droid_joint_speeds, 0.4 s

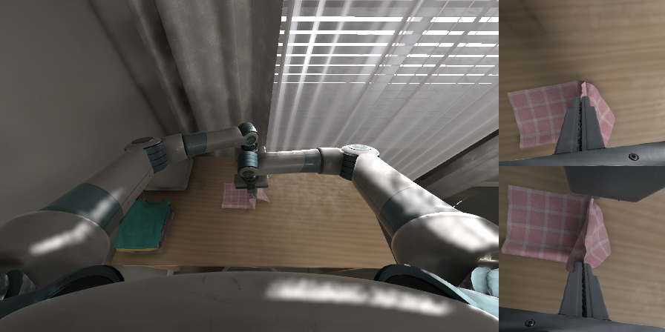R joints 60 17 -93 107 56 -94 92, 463 -23 888, 4 -10 -99, 0 -99 10, 2. L joints 62 14 -86 83 -113 79 69, 585 -21 887, -4 -11 -99, 0 -99 11, 2. Torso joints 876. Base. Head 0 54. Camera 130 0 1591, 58 0 -82, 0 -100 0

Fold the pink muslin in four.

[-0.01, -0.10, -0.02, -0.10, -0.01, -0.04, 0.01, 0.97, -0.03, 0.07, 0.01, 0.03, 0.00, -0.05, -0.05, 0.98, 0.000, 0.000, 0.000, 0.000, 0.00, 0.00]
